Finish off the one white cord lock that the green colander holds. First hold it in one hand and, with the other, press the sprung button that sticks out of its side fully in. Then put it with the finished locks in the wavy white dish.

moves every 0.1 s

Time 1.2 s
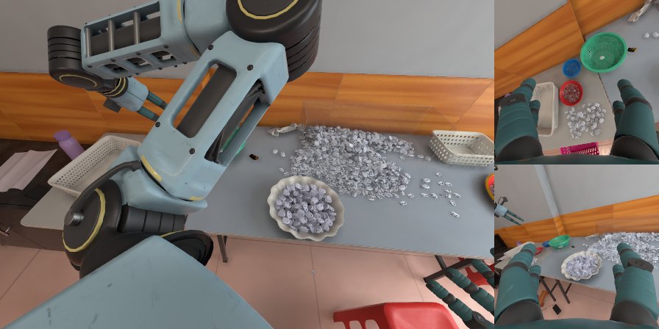C546 R586586277467508594593522531112t519434631i519566631m481566631r481434631e550623192 L435569373498573568588534466112t519566631i519434631m481434631r481566631e509515318

R500500499 L500499499
hold
hold
hold
R499499499
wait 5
Rt500507503i500497502m500497502r500503502
Rt500532509i500484506m500484506r500516506
Rt500560506i500465509m500465509r500535509
Rt500578491i500457507m500457507r500543507
Rt500570477i500460503m500460503r500540503
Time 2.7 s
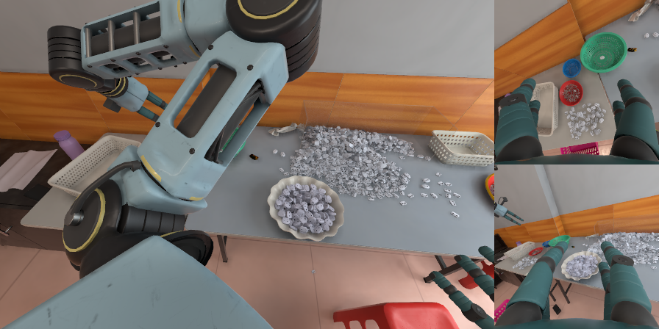C546 R586586277467508594593522531028t519493639i519537640m481537640r481463640e550623192 L435569373498573568588534466112t519566631i519434631m481434631r481566631e509515318

hold
Rt500515490i500493500m500494500r500506500
Rt499510493i500486499m500501500r500499500
Rt496502497i500481494m500496495r500504495
Rt490492500i500482483m500492482r500508482
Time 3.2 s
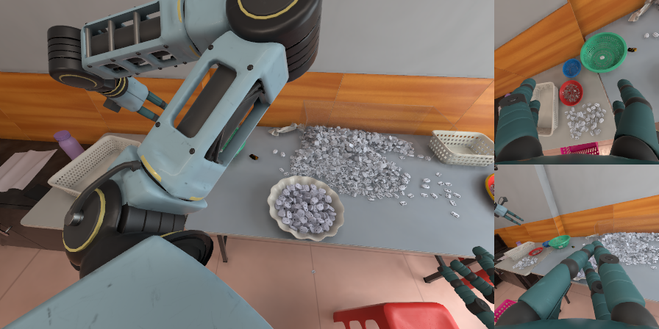C546 R586586277467508594593522531000t517518629i519529641m481515640r481485640e550623192 L435569373498573568588534466112t519566631i519434631m481434631r481566631e509515318

Rt485482503i500485469m500497471r500503471
Rt488487501i500489470m500501473r500499473
Rt495491500i500493479m500504482r500496482
Rt497494500i500499490
Rt498497500i500501495m500504497r500496497
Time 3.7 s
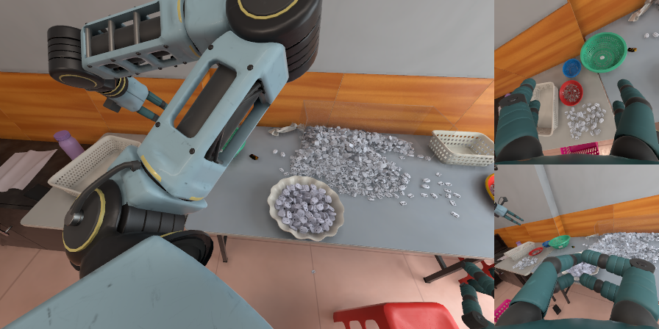C546 R586586277467508594593522531000t503502631i519513609m481512609r481488609e550623192 L435569373498573568588534466112t519566631i519434631m481434631r481566631e509515318

Rt498498501i500501497m500501497r500499497 Lt500499500i500501500m500501500r500499500
Ri500500498m500500497r500500497 L499502504499500505500t500488500i500512500m500512500r500488500
L498506512498500512500t500488500i500512500m500512500r500488500
L498511523495500524500t500489500i500511500m500511500r500489500
Rt499501500i500499499m500500499r500500499 L498517533491501535500t500489500i500511500m500511500r500489500
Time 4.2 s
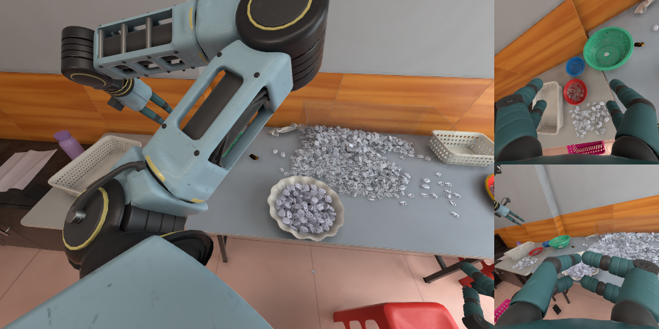C546 R586586277467508594593522530000t502499632i519514606m481513606r481487606e550623192 L435571377490574566583542465092t519554631i519445631m481445631r481555631e512519319

L498521540486502546500t500489497i500511499m500511499r500489499
L498524545482504554500t500489491i500511494m500511494r500489494
L499526546477508558500t500485484i500512488m500512488r500488488
L499528545472512559500t500485484i500516483m500516483r500484483
L500528543468516558500t500489488i500514485m500514485r500486485
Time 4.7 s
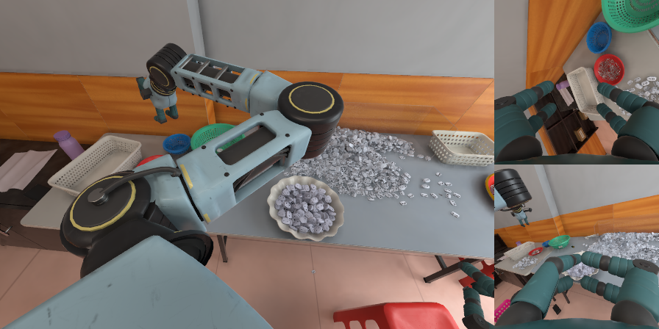C546 R586586277467508594593522530000t501500632i519513606m481513605r481487605e549623192 L432580393444566550537574444051t519531616i519464621m481464621r481536621e523549320

L500528539464519556500t500496495i500510489m500510489r500491489
L501527536460522553500t500498497i500503495m500503495r500497495
L501526532457524551500t500499500i500499500m500499500r500501500
L501525528455526549500t500496497i500505498m500505498r500494498
L502523524454527547500t500500499i500501499m500501499r500499499e486539496
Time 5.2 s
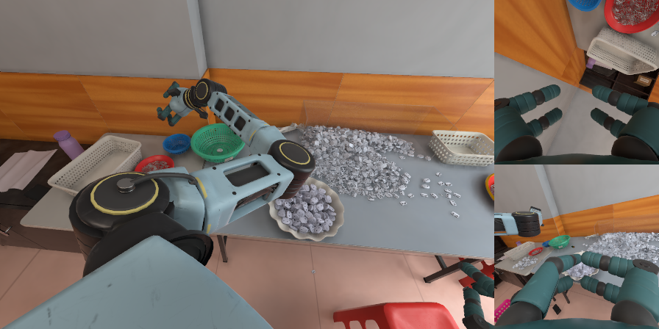C546 R586586276467508594593522530000t501500632i519513606m481513605r481487605e549623191 L432590407418538542470535411036t519525610i519473612m481473612r481527612e519577320

L503522520454528546500t500501500
L503520517454529546500
L504519513455531547500
L504517510456531548500
L505515507459532549500
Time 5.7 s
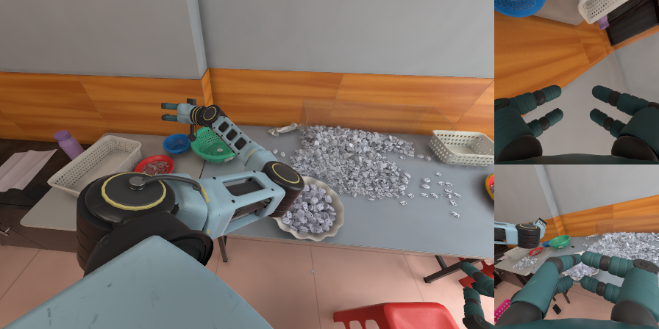C546 R586586277467508594593522531000t501500632i519513606m481513605r481487605e549623192 L433598415421516559442450435036t519526610i519474611m481474611r481526611e516587317

L506512504461532551500
L508510502464533553500
L509508500467533556500e491525485
L511506499471533557500e480542478
L513503498474533559500e468554473
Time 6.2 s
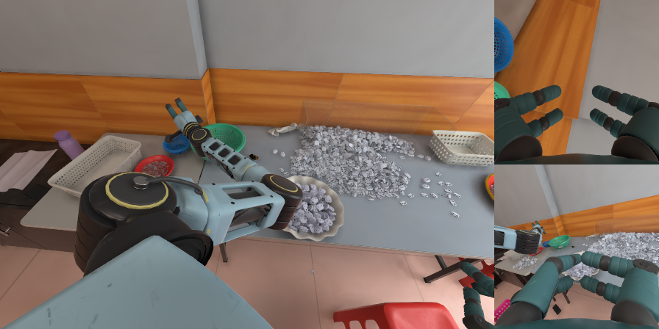C546 R586586277467508594593522531000t501500632i519513606m481513605r481487605e549623192 L437601417447501585486401493036t519526610i519474611m481474611r481526611e514593312

L519502500477534559500e460554473
L526501504478534558500e455549477
L535507512477533555500e458536487
L542517520473530552500
L544526526468528549500
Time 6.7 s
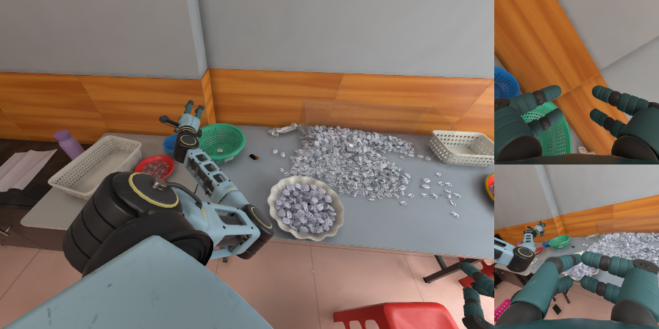C546 R586586277467508594593522531000t501500632i519513606m481513605r481487605e550623192 L449604421488508599562423514036t519526610i519474611m481474611r481526611e500610305

L542533529463526547500
L537535528459527543500
L531534526454528539500
L525529521453527533500
L519524517455526527500
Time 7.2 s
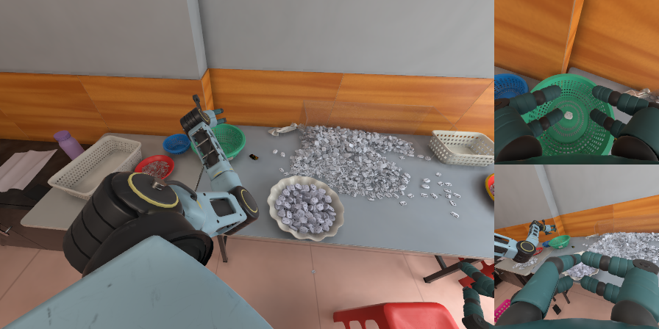C546 R586586277467508594593522531000t501500632i519513606m481513605r481487605e549623192 L465620432505558581597480509036t519526610i519474611m481474611r481526611e492606319

L513518511462522520500
L508512507470517513500
L504506503480511508500
L502502501
hold
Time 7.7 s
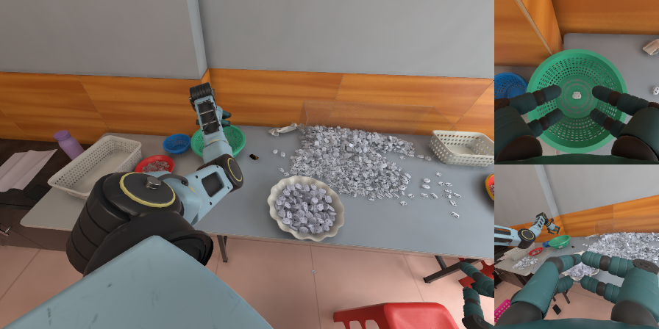C546 R586586276467508594593522531000t501500632i519513606m481513605r481487605e549623191 L468626435505586551600500491036t519526610i519474611m481474611r481526611e484595334

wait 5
L500498498
hold
L500498498
L500498498
hold
hold
hold
R500503498e501503501 L500501499e499502501
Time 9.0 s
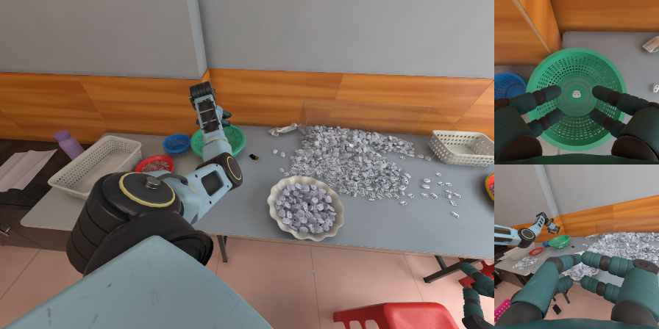C546 R586586277467508594593522531000t501500632i519513606m481513605r481487605e549623191 L469626434505586550600500490036t519526610i519474611m481474611r481526611e484595334

R500509498e501510501 L500508499e499509501
R500519498e500519500 L500518499e499518501
R500526499e500525500 L500526499e499525501
R500530499e499528500 L500529499e499528500
R500527499e501528500 L500527499e500527501
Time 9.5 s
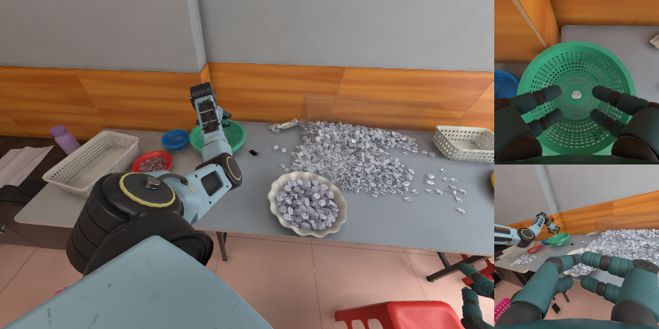C546 R586587276467508594593522531000t501500632i519513606m481513605r481487605e549622191 L469626435505586550600500490036t519526610i519474611m481474611r481526611e483594334

R500520499e502524501 L500519498e500522501
L500510498
hold
hold
hold
L500509503499500500500
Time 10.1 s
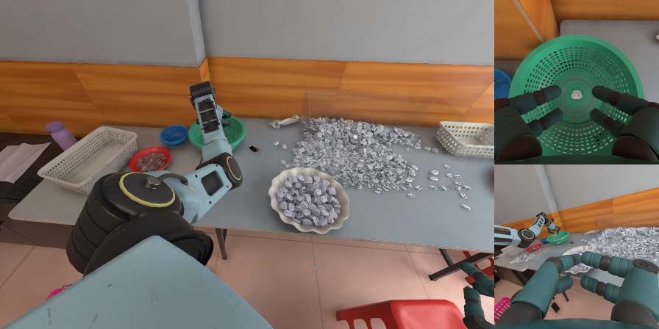C546 R586586277467508594593522531000t501500632i519513606m481513605r481487605e550623192 L469626434505586550600500490036t519526610i519474611m481474611r481526611e484595334

L501520507498500500500
L501530510497500500500
L501536509497500500500
L501536507
L501534505498500500500
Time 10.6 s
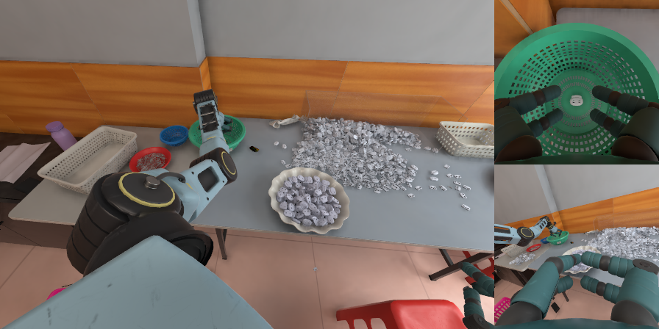C546 R586586277467508594593522531000t501500632i519513606m481513605r481487605e550623191 L469637438505588547600500490036t519526610i519474611m481474611r481526611e480593337

L501530503
L500525501
L500517500
hold
hold
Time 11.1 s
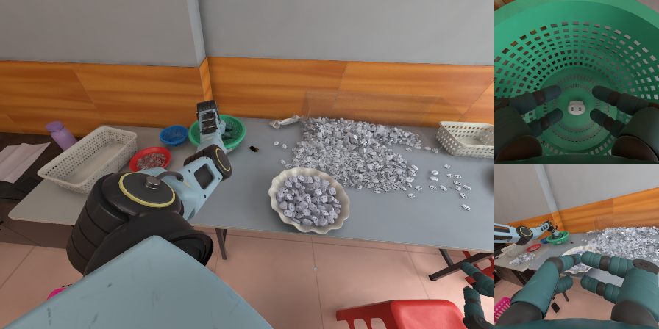C546 R586586277467508594593522531000t501500632i519513606m481513605r481487605e550623191 L469647439505589546600500490036t519526610i519474611m481474611r481526611e477592338

hold
hold
L500502498
L499506498501501500500
L499509498
L499509499
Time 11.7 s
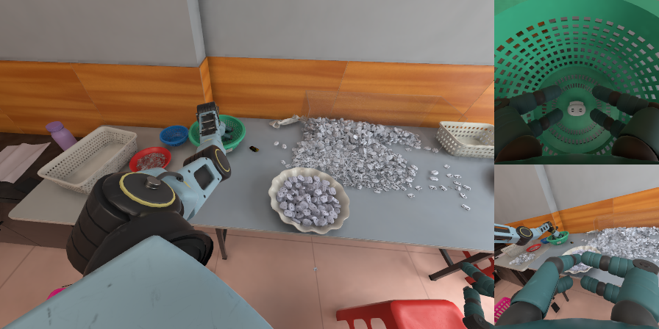C546 R586586277467508594593522531000t501500632i519513606m481513605r481487605e550623191 L469648439505588546599500489036t519526610i519474611m481474611r481526611e476592338

L499508499
L500506499t500495499i500504499m500504499r500496499
R500500500500499502500 L500504499t500489499i500510499m500510499r500490499
R499500502499498504500 Li500510499m500510499r500490499
R499501504498497506500 L500500499i500506499m500506499r500494499
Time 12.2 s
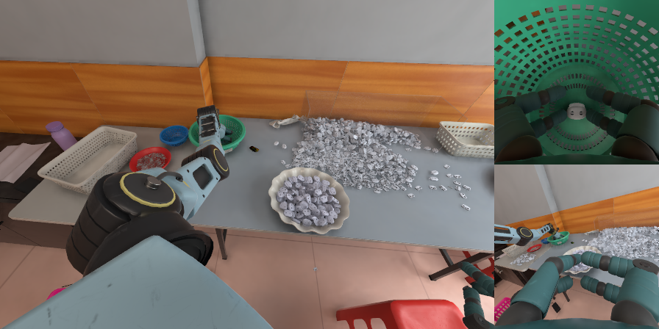C546 R586586277466508594592524531000t501500632i519513606m481513605r481487605e550623192 L469651439505588547599500489019t519517609i519481610m481481610r481519610e475592338

R499501505497496507500 Lt500500499i500501499m500501499r500499499
R500501507496495508500 Lt500499498i500502497m500504497r500496497
R499501508496494509500 Li500503497
R499501509496493510500 L500500499t500498499i500503498m500505497r500495497
R499501510495493512500 Lt500498499i500503499
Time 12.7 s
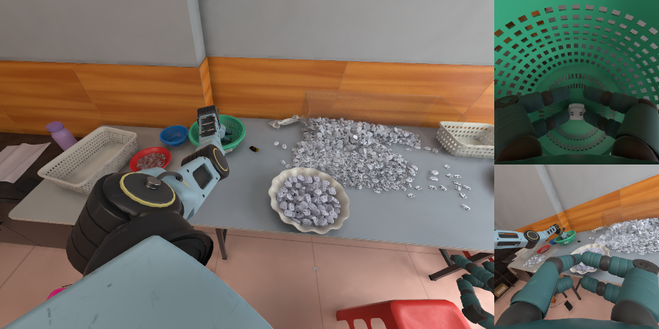C546 R586586280459508591586535536000t501500632i519513606m481513605r481487605e554622195 L469651439505588547599500489013t519515607i519485607m481483608r481517608e475592338

R499501511494492513500 Lm500505498r500495498
R499501512494492514500 Lt500498499i500503499m500506497r500494497
R499502513494492514500 L500496499
R499502513494492514500 L500491498t500498499i500503498m500507496r500493496
R498502513494491515500 L500482498m500508496r500492496
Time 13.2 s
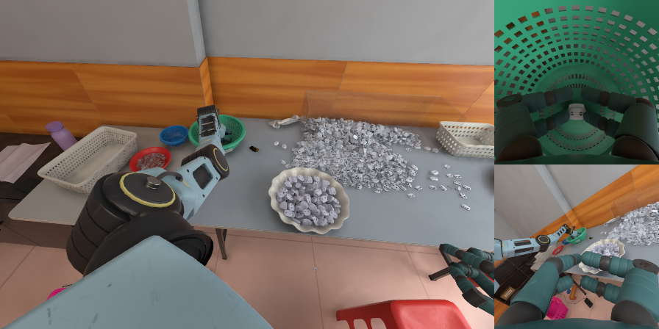C546 R585587285447506585573554542000t501500632i519513606m481513605r481487605e559620200 L469651439505588546599500489007t519512606i519489606m481483608r481517608e475592338

R498501512494491515500 L500474497m500508495r500492495
R498501512494491515500 L500466497t500499500i500502500m500509495r500491495
R497501512494492515500 L499459496t500503504i500496505m500503501r500497501
R497502513494492515500 L499452495
R497502513494492514500 L500445492501500500500t500503502i500496503
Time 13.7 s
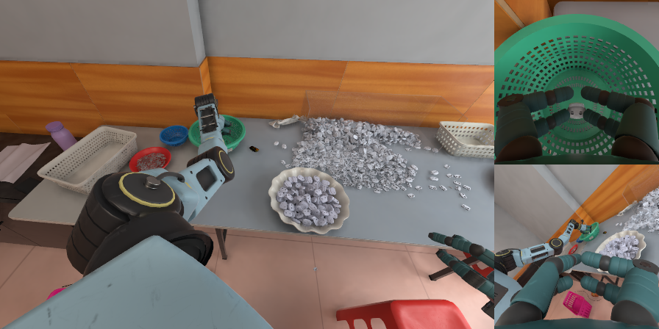C546 R584588290437501577555571544000t501500632i519513606m481513605r481487605e563618205 L469638438505588547599500489009t519513609i519488608m481483610r481517610e479593337

R497502513493491514500 L505440484502504499500m500504499r500496499
R496502513493491514500 L513439473505510497500
R496502513493491515500 L524446458508519494500m500505498r500495498
R496502513494492515500 L534457446512526491500m500505497r500495497
R495502513494492515500 L541469439514532489500
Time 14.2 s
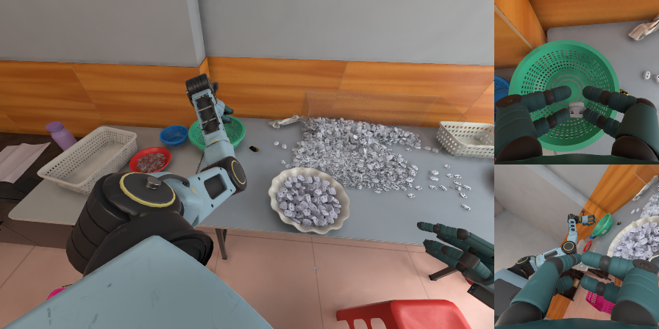C546 R583589296428493569533584543000t501500632i519513606m481513605r481487605e566615211 L475616427517584552596497474012t519515609i519486609m481484611r481516611e487598331

R494502514494492515500 L544478436515535488500m500506496r500494496
R494502514494491514500 L546484434515537488500
R494501515494491514500 L547487434515538488500
R493502515493491514500 L549488432513539490500m500507495r500493495
R492502516493492515500 L550488432511539492500
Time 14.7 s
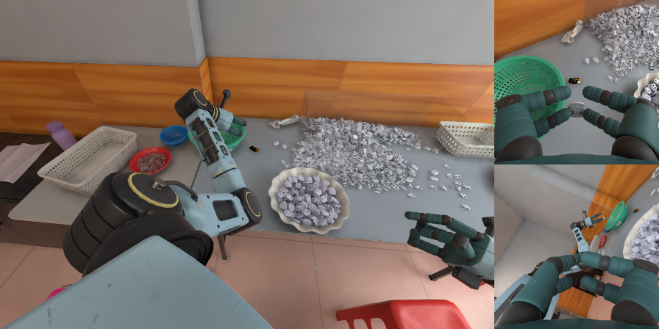C546 R580590302422483560510592538000t501500632i519513606m481513605r481487605e568612218 L494608402554567551572494431012t519515609i519486609m481484611r481516611e496607314

R490502517493492515500 L551488432509539494500r500493494e507512471
R490502517494492514500 L551487433508539496500m500508494r500492494e483522473
R489502517494492514500 L552486433506539499500e459528477
R488502517494493513500e504490514 L553486431504539502500m500509494e444528485
R486502518494493512500e503490513 L554487430502540504500r500491494e443519496
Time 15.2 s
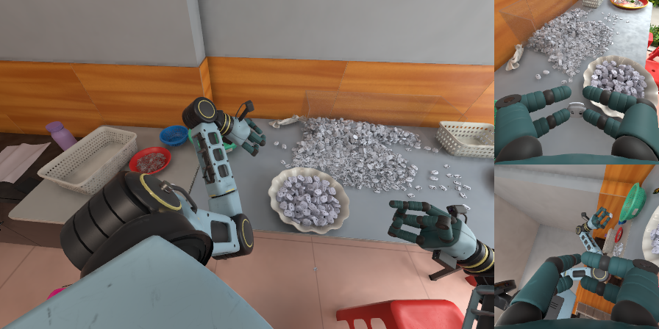C546 R576590309420472553487594530000t501500632i519513606m481513605r481487605e568608224 L515603375575561525529502404012t519515609i519486609m481483610r481516610e488616304

R485502518495494511500 L554488429500540505500m500509493e450510508
R485502518496494510500 L555487430499539507500m500510493e461500519
R483501517496495509500 L554486431499538508500r500490493e472493528
R483501515497496507500e501492509 L554485433500536508500m500510493e480485537
R483500513497497506500 L553485436500533508500m500511492r500489493e486478544
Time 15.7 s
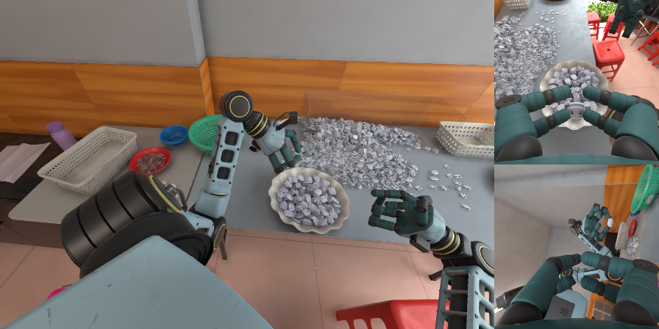C546 R570591317420464548471593523000t501500632i519513606m481513605r481487605e568604230 L537597347571569487478504402012t519515609i519486609m481484610r481516610e473616311

R485501511498498504500 L551484442499528507500e492473547
R486500510 L547485448499522506500r500489492e499469545
R487500508 L540485458498516504500m500512492r500488492e503469539
R489500506499500501500 L534486468499510502500m500512491e505472532
R492499503 L522490480499506500500e504481521
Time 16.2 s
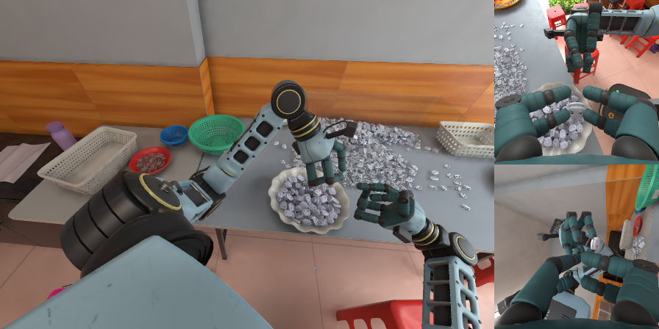C546 R565591321421462547467592520000t501500632i519513606m481513605r481487605e566603232 L554592327558575468450501413012t519515609i519486609m481484610r481516610e473605327

L512494489m500513491r500487491e502490511
hold
L501498498499500499500m500513490
Lm500514490r500486490
hold
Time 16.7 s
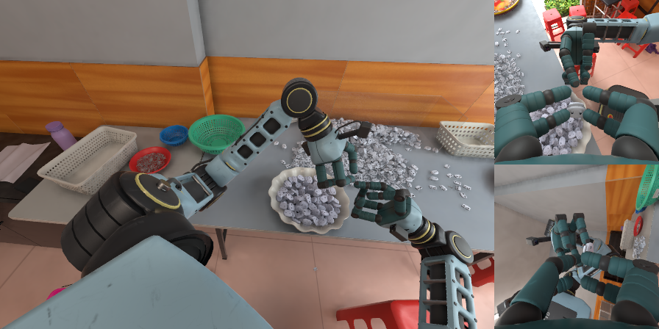C546 R564591322421461547467592520000t501500632i519513606m481513605r481487605e566603232 L557590325557575466449500414012t519515609i519486609m481484610r481516610e473602330

Lm500514489
Lm500515489
R500499497 Lr500485489
hold
Lm500516488r500484488
hold
R499499498
Lm500516487
Lm500517487r500483487
R498499499
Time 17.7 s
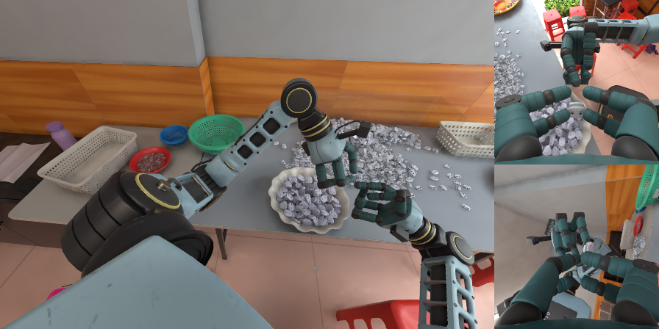C546 R564591321421461547467592520000t501500632i519513606m481513605r481487605e566604231 L557590325557574466449500414012t519515609i519486609m481484610r481516610e473602330

R494498501
R491498503 Lm500518486r500482486
R489499504
R489500504e500498502
R489500504e502498501 Lm500518485r500481485
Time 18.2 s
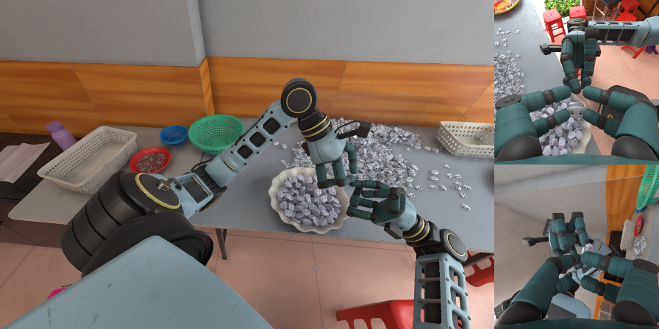C546 R561591323421461547467592520000t501500632i519513606m481513605r481487605e564604232 L557590325557574466449500414012t519515609i519486609m481484610r481516610e473602330

R490501503e503498501 Lm500519485
R492501503e501498502
R493501502e500499503 Lm500519484r500481484
R494501501 Lr500480484
Lr500480483
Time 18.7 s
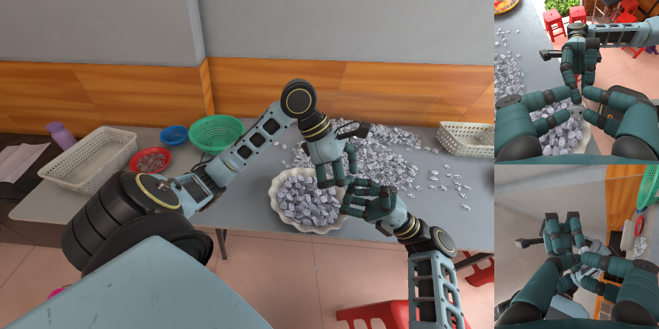C546 R558592325421461547467592520000t501500632i519513606m481513605r481487605e564604232 L557590325557574466449500414012t519515609i519486609m481484610r481516610e473602330

Lm500520483
R498500499
Lr500479482
Rt500501500 Lm500521482
hold
R499499499 Lr500479481
R503497497 Lr500478481
R508496494t500502499 Lm500522481
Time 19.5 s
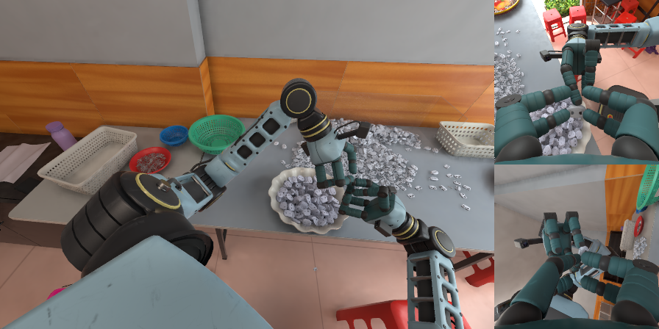C546 R558592325421461547467592520000t501500633i519513606m481513605r481487605e564604232 L557590325557574466449500414012t519515609i519486609m481484610r481516610e473602330

R516497489 Lr500478480
R524500484 L499501500
R531504480 L490509507500498501500m500522480e480498504
R536508477t500499500 L480519515501494503500r500477479e466498504
R536510477501499500500 L479529523501486507500m500523479e462499502
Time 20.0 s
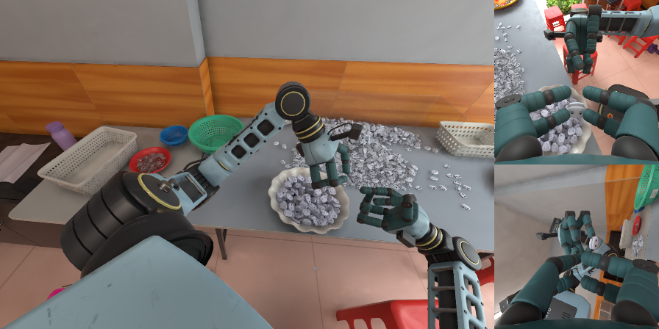C546 R568593318421461548467592520000t501501632i519513606m481513605r481487605e568604229 L554594328557575468452500412012t519515609i519486609m481484610r481516610e468602331

R533510478 L484533527501478510500
R529510481 L495534527501471514500r500477478
R525508484 L503532525502467516500m500523478
R516505489 L508530524503465516500r500476477
L510530523503465516500m500524478
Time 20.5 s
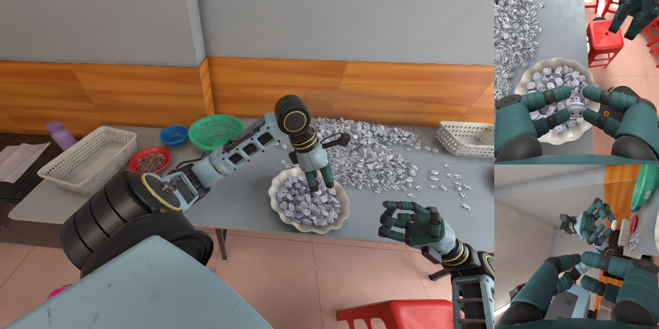C546 R579597312421461547467592520000t501500632i519513606m481513605r481487605e575600228 L553607339550586491490495401012t519515609i519486609m481484610r481516610e462602331

L511538522503466515500m500524477
L512547521503469514500r500476476
L512555517502476511500
L512557512502483508500
L510554508502490504500
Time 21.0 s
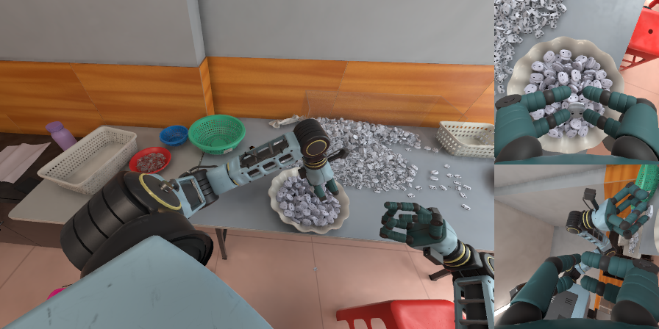C546 R579597312421461547467592520000t501500632i519513606m481513605r481487605e575600228 L557627347535593508526498403012t519515609i519486609m481484610r481516610e468604329

L508549504502494502500m500524476
L506540502
L504532500
L503520500
L501510499
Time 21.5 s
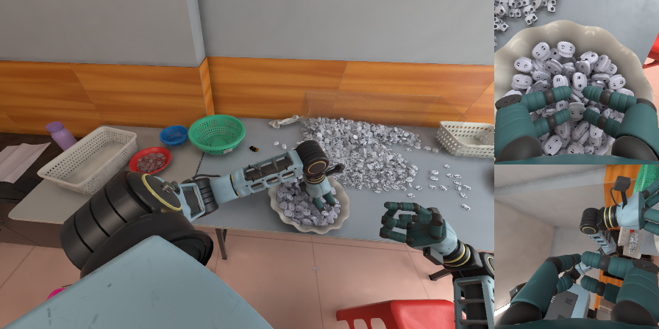C546 R579597312421461547467592520000t501500632i519513606m481513605r481487605e575600228 L560641349533594510529500404012t519515609i519486609m481484610r481516610e469607325

hold
hold
hold
hold
Lt500511501i500489501m500516481r500484481
